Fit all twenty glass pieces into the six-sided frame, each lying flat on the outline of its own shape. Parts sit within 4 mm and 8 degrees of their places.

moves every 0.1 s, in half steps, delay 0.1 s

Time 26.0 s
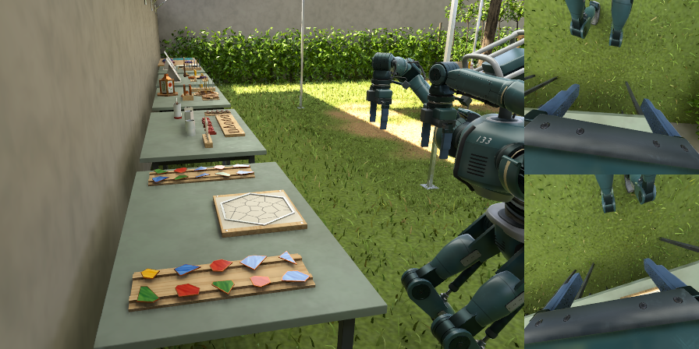C520 R601580615499600500505500400110e644539676 L621581536500600500505500400110e656541471

hold
R500494500 L500494500
R500482500e500482500 L500482500e500482500
R500464500e500464500 L500464500e500464500
R500450500e500452500 L500452500e500454500
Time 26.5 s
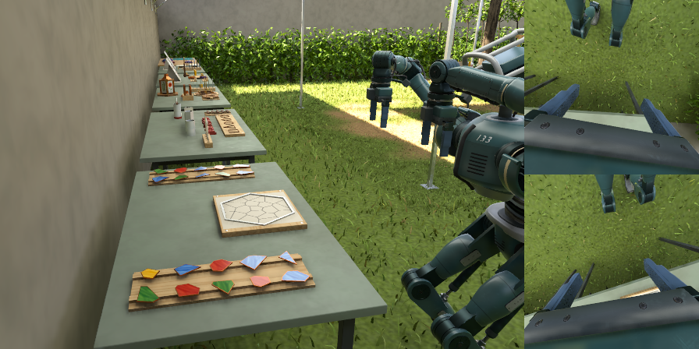C520 R601575615499600500505500400110e644535676 L621577536500600500505500400110e656537471

R500446500e500454498 L500446500e500454502
R500450500e500456498 L500450500e500456502
R500456500e500458500 L500456500e500458500
R500462500e500458500 L500460500e500458500
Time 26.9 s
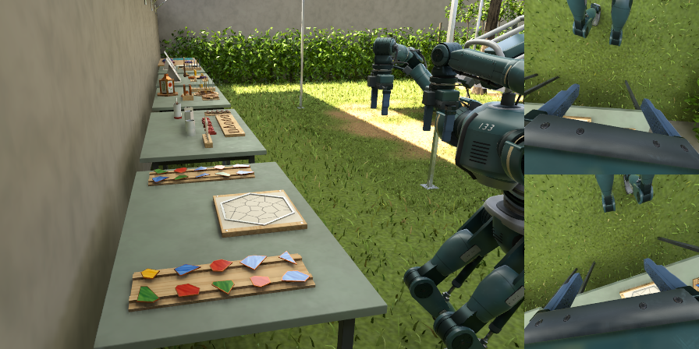C520 R601565615499600500505500400110e644526676 L621566536500600500505500400110e656528471

R500470500e500460502 L500468500e500460498
R500484500e499472504 Le499472496
hold
hold
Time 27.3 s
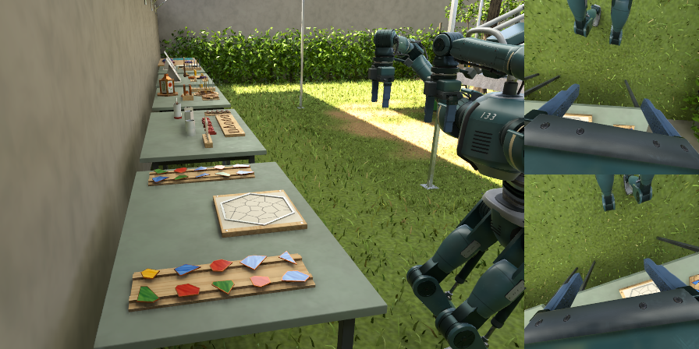C520 R601561615499600500505500400110e644520676 L621562536500600500505500400110e656522471

hold
hold
hold
B504501498
B512503494
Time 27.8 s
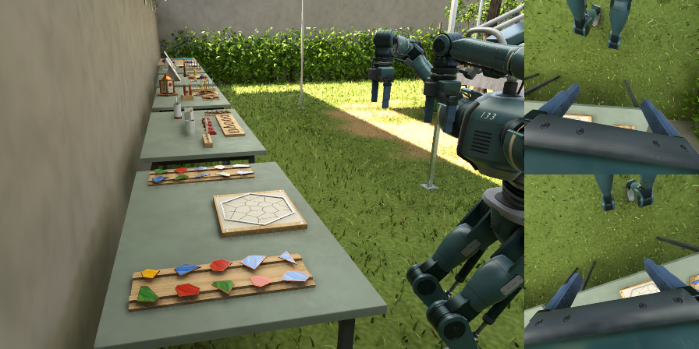C520 R601561615499600500505500400110e644520676 L620562536500600500505500400110e655522471

B522505489
B532508484
B540510480
B548512476
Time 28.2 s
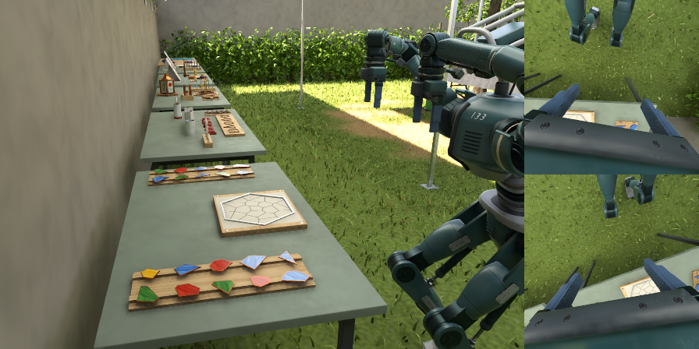C520 R591561615499600500501500400110e636520675 L607562536500600500501500400110e639522469

B555513472
L498500500 B561514469
B565514467
B568515466
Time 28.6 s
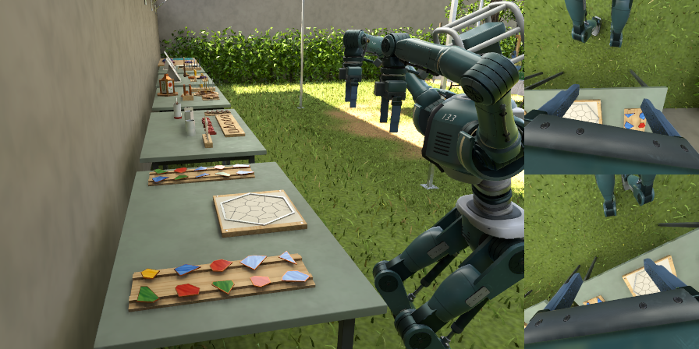C520 R570561618499600500492500400110e620520673 L579562537500600500492500400110e605522468

B570515465
B570516464
B569515464
B567515466
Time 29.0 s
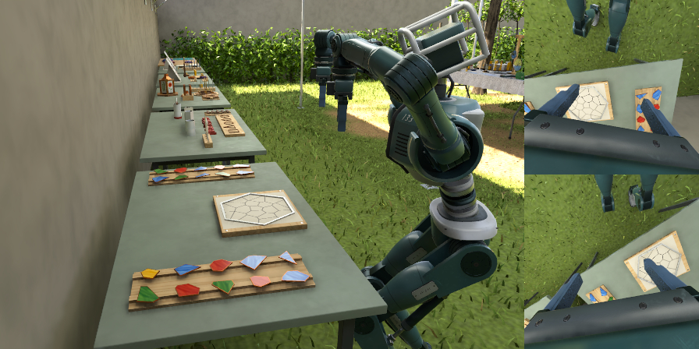C520 R546561623499600500482500402110e602520673 L547562542500600500482500402110e566522471

B563514468
B558513471
B551512474
B544511478
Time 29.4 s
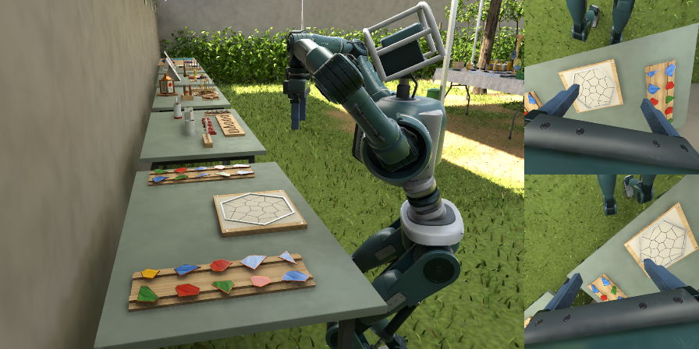C520 R524561631499600500473500404110e586520675 L517562550500600500473500404110e532522476

B536509481
B527507486
B518504491
B509502496
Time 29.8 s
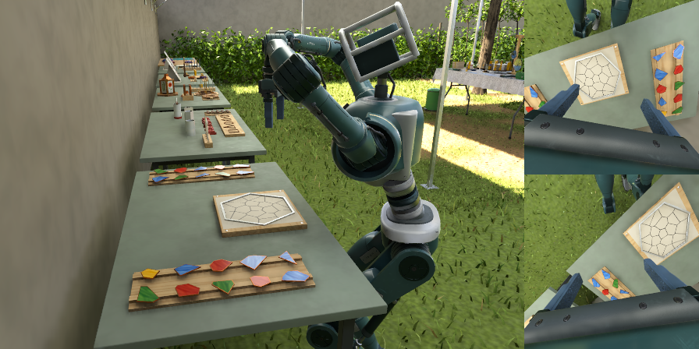C520 R516561634500600500469500405110e578520676 L506562554500600500469500405110e516522480

hold
hold
hold
hold
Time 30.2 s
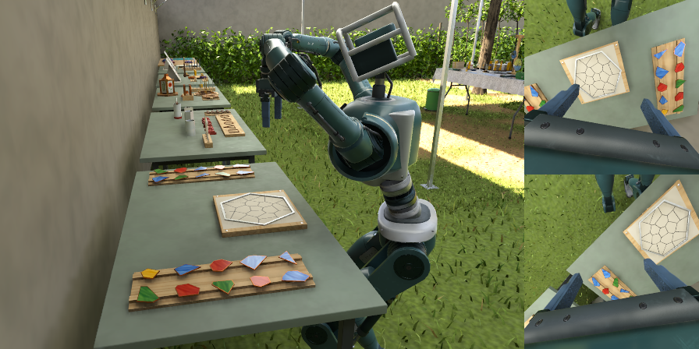C520 R516561634499600500469500405110e578520676 L506562554500600500469500405110e515522480

hold
R487514506500514500500 L484514478500484500500
R474530513500530500500 L466530455500466500500
R459548519500546500500 L445548432500450500500
R451556523500556500500e477506494 L435556420500440500500e511546437
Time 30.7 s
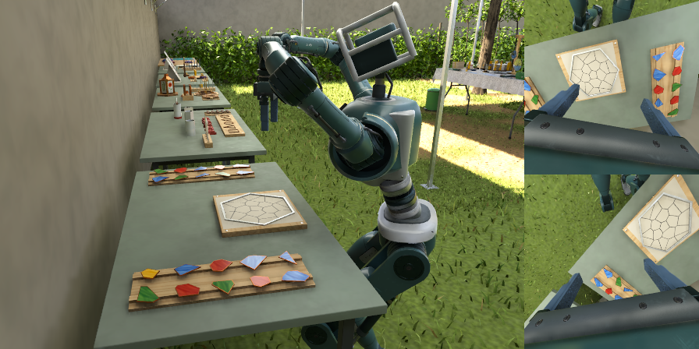C520 R512565636499600500456500410110e575521676 L501566548500600501484500401110e516527473

R448560526500560500500e472504491 L432560415500436500500e516548438
R448560526500560500500e468508491 L432560413500434500500e516550442
R448560527500560500500 L432560413498434500500
R448562527500560500500e460528501 L432560413498434500500
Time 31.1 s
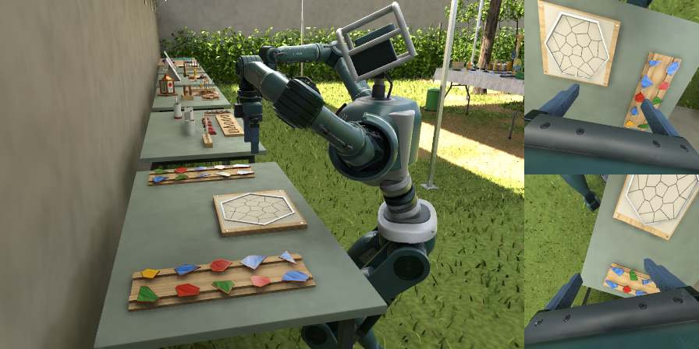C520 R501578641500600500423500437110e569523674 L487579530500600501531501405110e519538461

R448562527500560500500e458534503 L432558413498436500500
R448560527502560500500e456540506 L432560413498436500500
R448558526502560500500e457536499 L432560413498434500500e505552473
R450560525500560500500e459532495 L430560413500434502500
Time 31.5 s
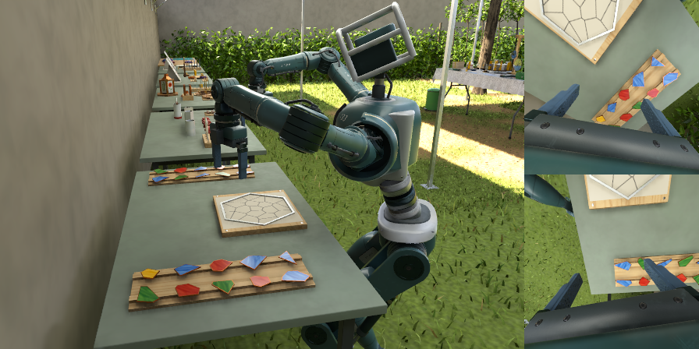C520 R489592647501600500402501481110e559530675 L471593509500600500575500434110e521548454

R448562526500560502500e459540497 L430558413500434502500e501546484
R448560527500560502500e459542495 L430558415498434500500e496536491
R448560527500560500500 L430558415498434500500e491534497
R448560527502560500500e457542485 L430560413498436500500e491526504
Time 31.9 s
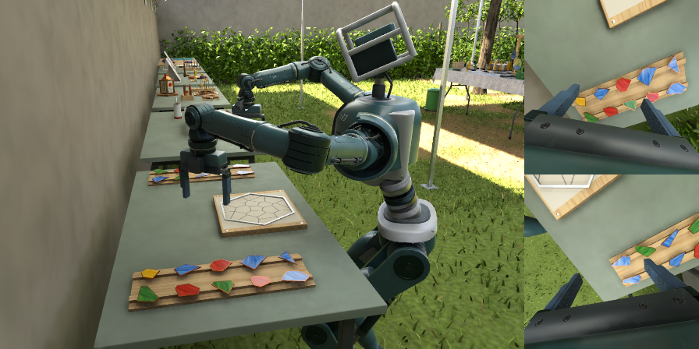C520 R480603652500600500402500519110e551538673 L458604493501600500595499470110e520557451

R448560526502558502500e457552487 L430560413498436502500
R448560526500558502500e458550483 L428558413498434502500
R448560527500560500500 L428556413500434502500e464516525
R448558526500560500500 L430558415500436502500e457520532
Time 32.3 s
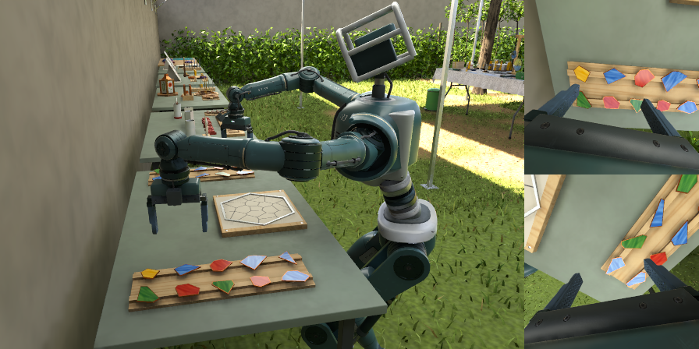C520 R469616658500600500419501558110e541549669 L444616475501600500598499517110e515560455

R449556523500556502500 L433556420500440502500
R453550522502550502500e463560466 L438550428498444502500
R465540518502540502500e468554471 L449538444498456502500
R476530512500528500500 L463526462500470502500
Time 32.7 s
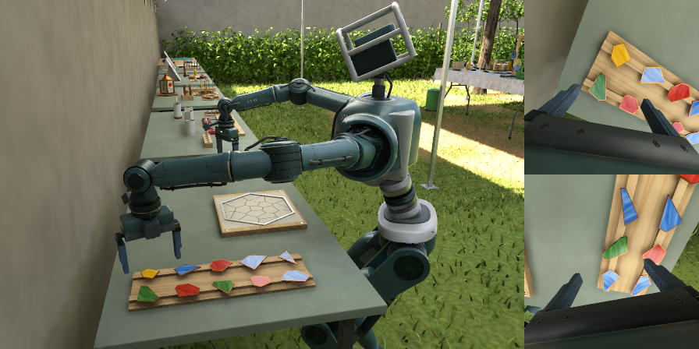C520 R459627662500600500447500585110e533561662 L431628458501600500582500557110e504565464

R487514506500514502500 L479512483500484502500
hold
L496500503
R500498502500500500500
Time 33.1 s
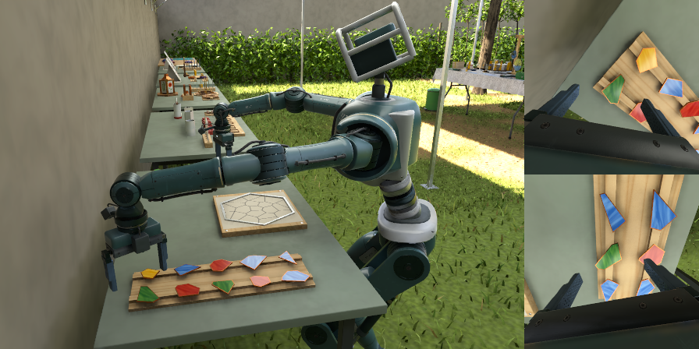C520 R457630663500600500455500589110e532563660 L428630454500600500576500565110e501567468

hold
hold
hold
L502506500500500500460
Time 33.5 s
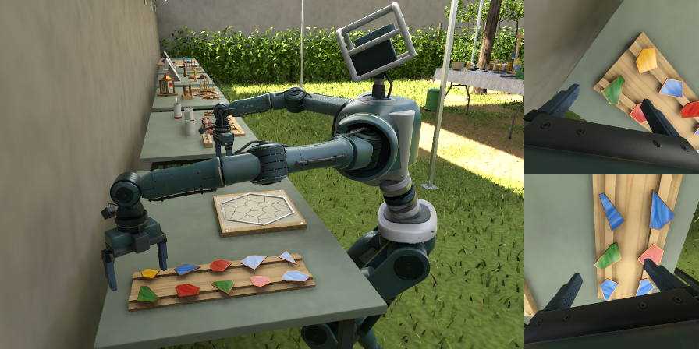C520 R457630664500600500455500590110e531563660 L427630455500600500576500565110e501567468

L504512497500500500460
L505520495500500500460
L507522495500500500460
L509524494502498502467
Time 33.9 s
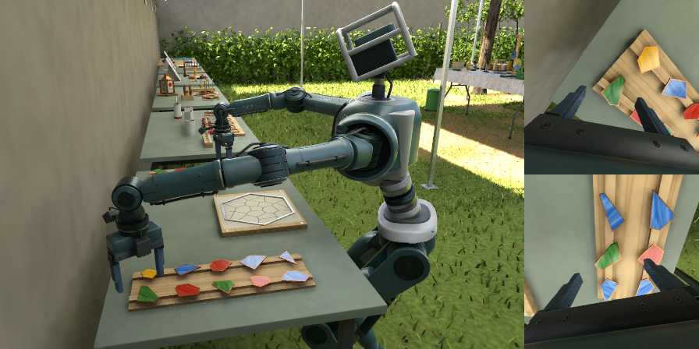C520 R457630664500600500455500589110e531563660 L429634454500600500576500565078e502568467

L507524493
L507524493
L505522495
L506516497
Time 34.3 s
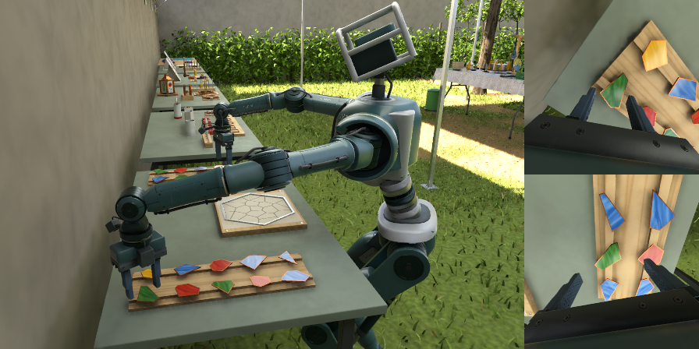C520 R457630664500600500455500589110e531563660 L430639452499600501576500565054e503570465

L504512497
L502512498
L500512500
hold
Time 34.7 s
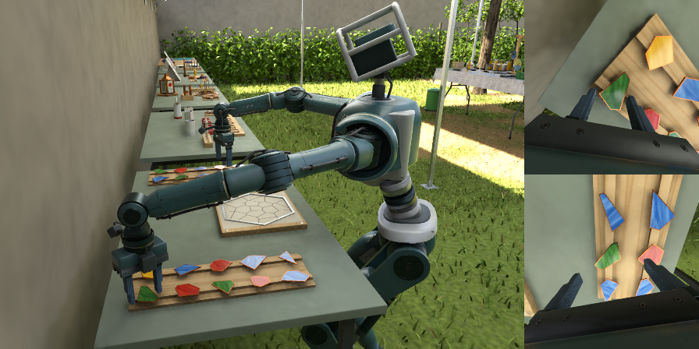C520 R457630664500600500455500589110e531563660 L430641452499600501576500565054e503571465

hold
L500500500
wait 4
L500500500500500500481
hold
hold
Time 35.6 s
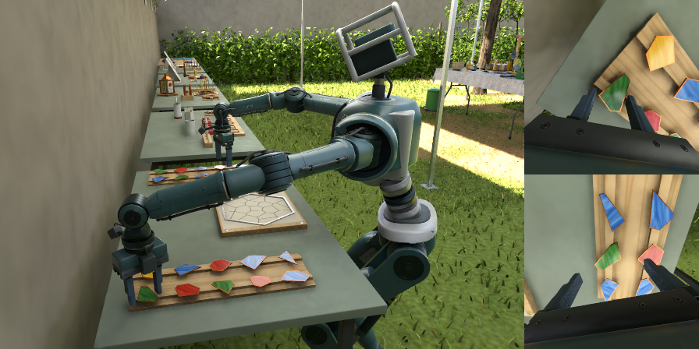C520 R457630664500600500455500589110e531563660 L430642452499600501576500565044e503571465

hold
hold
hold
L500500500500500500490
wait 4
R500508498500500500463 L500490500
R499516496 L501480506
R499524494500498500500 L510474531500494500500
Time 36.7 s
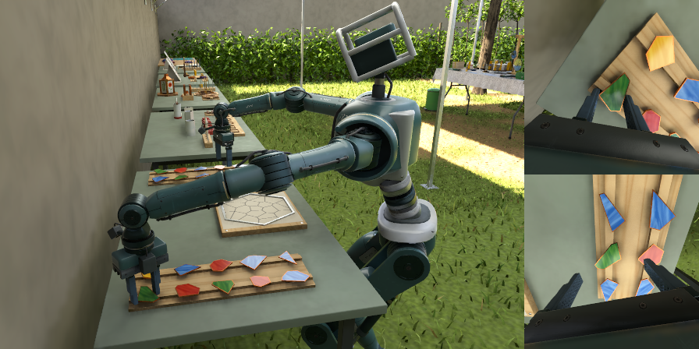C520 R457631663500600500455500589101e531564660 L430640452499600501576500565043e504570464

R499528492 L523476561500490500500
R501530492500498500500 L535484593500484500500
R501530492500498500500 L541494617500480500500
R499522494 L543500627500480498500
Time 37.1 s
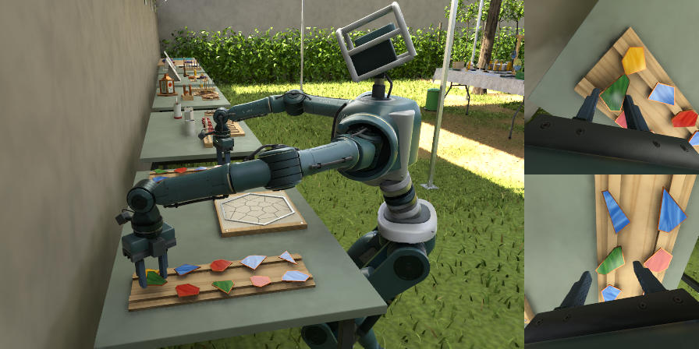C520 R457637662500600500454500589073e531567659 L437636470499600500568501573043e510566458

R499516496 L545500628502480498500e504484499
L545500628502478500500e497480507
L547500628502478500500
L545500626502478498500
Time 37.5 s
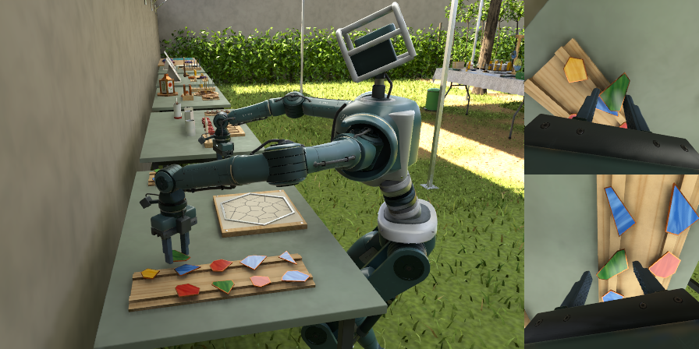C520 R457639661500600500454500589073e530568659 L445636493499600500558501581043e510562459

L545500626502478498500
L545500626500478498500
R500500500 L545498626500478500500e462482551
L544500624502478500500e460482560
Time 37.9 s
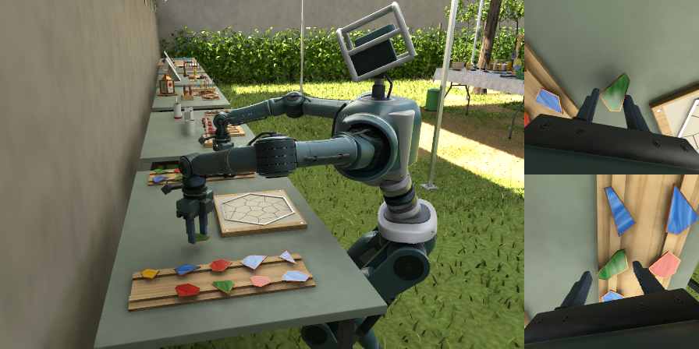C520 R457639661500600500454500589073e530568659 L454636519500600500545500589043e503560468

L544500624502478500500e459482568
L544500624502478500500e459488576
L545500626500478500500e460488586
L542500625500478498500e464488594
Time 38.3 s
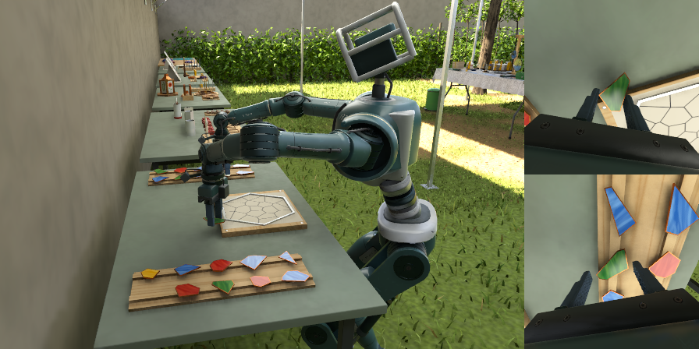C520 R457639661500600500454500589073e530568659 L464636545499600500531500595043e494557484

L542500625502480500500e469490601
L539502619502480500500
L537506607502482500500
L529510582500484500500
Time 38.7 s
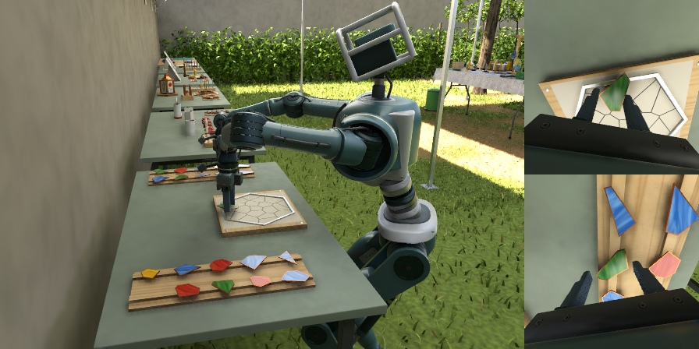C520 R457640661500600500454500589073e530568659 L472637571500600501516499599043e489556504

L521512559500490500500
L511508530
L504504509502498500500
hold
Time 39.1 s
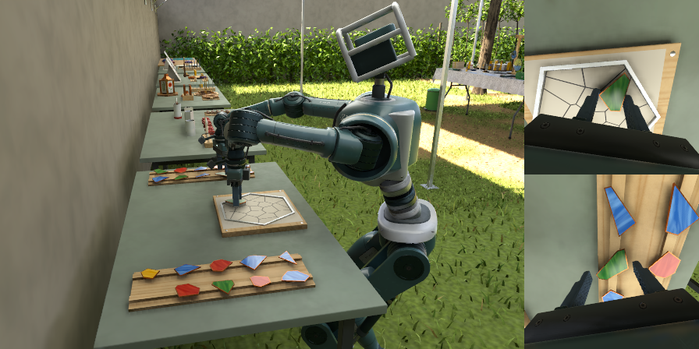C520 R457639661500600500454500589073e530568659 L476639582500600501510499599043e488557512

hold
hold
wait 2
R500508498500498500500 L496504501
R500516498 L492508503498502500500
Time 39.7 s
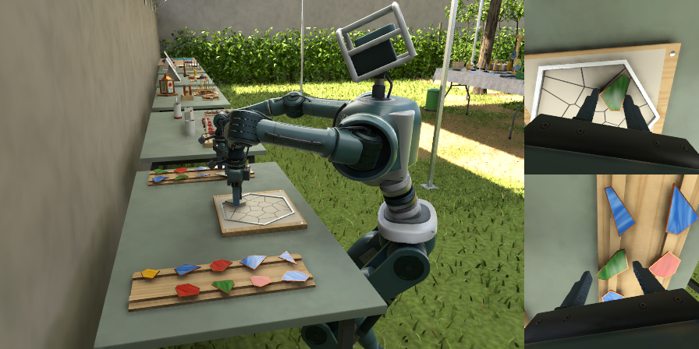C520 R457639661500600500454500589073e530568659 L476639581500600501510499600043e488557511

R500518498
R500514500
hold
hold
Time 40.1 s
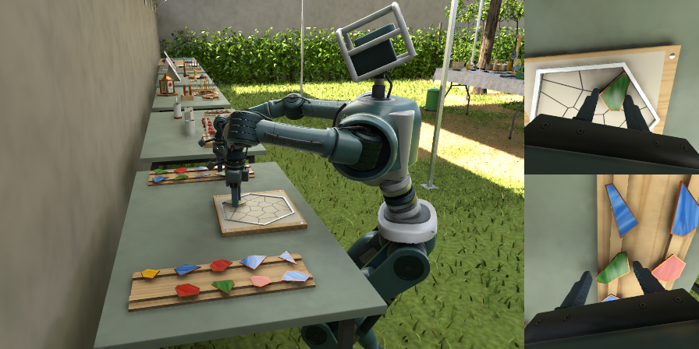C520 R457643661500600500453500588073e530570658 L475640582500600500511500599043e488557512

R500500500
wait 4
R500500500500500500481 L500506500
L500510500
L500508500
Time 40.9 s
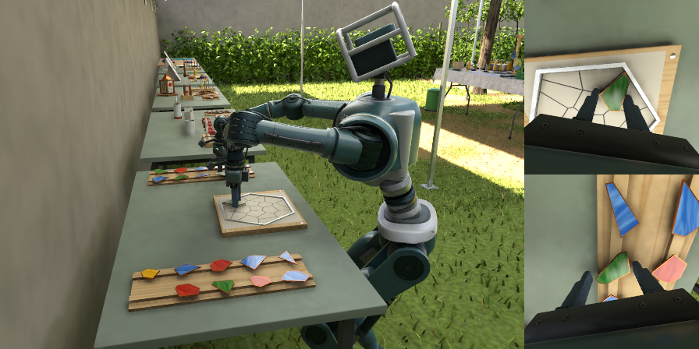C520 R457643661500600500453500588062e530570658 L475641582500600500511500599043e488558513

L500502500500500500510
L500500500500500500506
hold
R500500500500500500490
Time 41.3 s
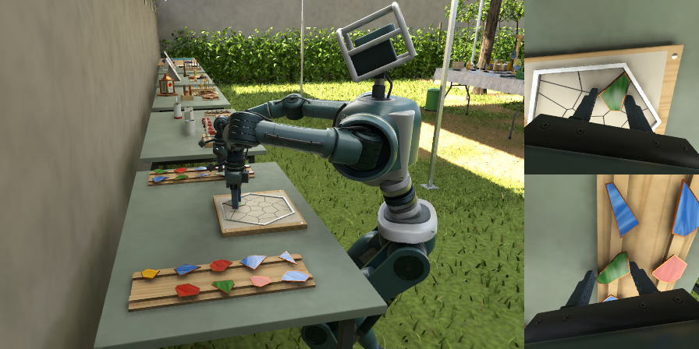C520 R457643661500600500453500588062e530570658 L475641582500600500511500599049e488558513

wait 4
R500492500 L500492500
R503482495500496500500 L497482494
R517474479500480500500 L487476472
R531474456500458500500 L474480444500502500500
R545484433500436500500 L460488414500504500500
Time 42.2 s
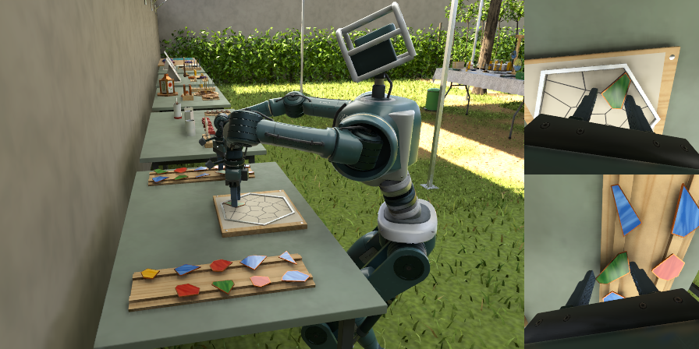C520 R459639658500600500445500583062e533564662 L473638578500600500511500599049e488556507

R556494417500420500500 L451496395500506500500
R561500410500414500500e520464521 L446500388500508500500e519500413
R563500408500414498500 L446500388500508500500
R563502410500414498500 L446498388500506502500
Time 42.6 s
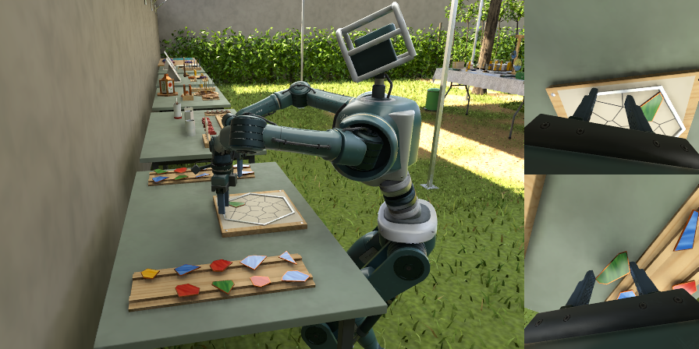C520 R472637638499600501406499533062e537556667 L462636554500600501516499599049e492557489

R561502410500414498500 L447500385498506502500
R561500410500412498500 L447500385498506500500
R561500408500412498500 L447500385498506500500
R559500410498414498500e491488481 L445500386500506500500e527508455
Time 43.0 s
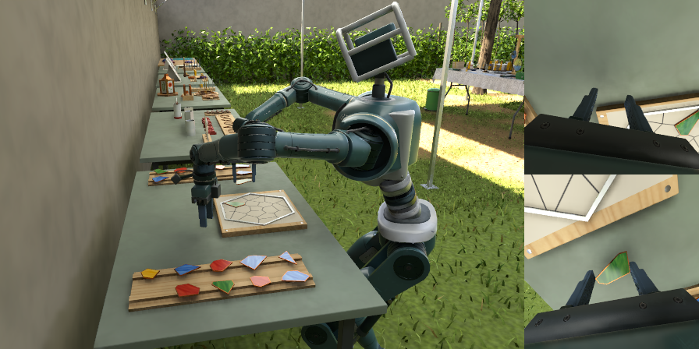C520 R483638622499600501402500478062e537554666 L452636533499600500520500598049e498560475

R559500410498414498500 L445500386500506500500
R561500410500414498500 L446498388500506500500
R561500410500414500500 L445500386498508500500
R559500410500414500500 L446500388498508502500
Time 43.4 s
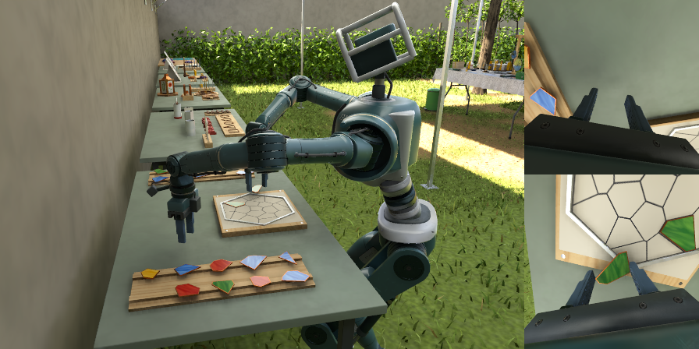C520 R497637601499600500440500420062e534553660 L439636506500600501525500597049e502562468

R559502410500414498500e475498452 L448500389500506502500
R556506417500418498500 L449500393500506500500
R552508424500426498500 L452504401498506500500
R540512440500442500500 L462508425
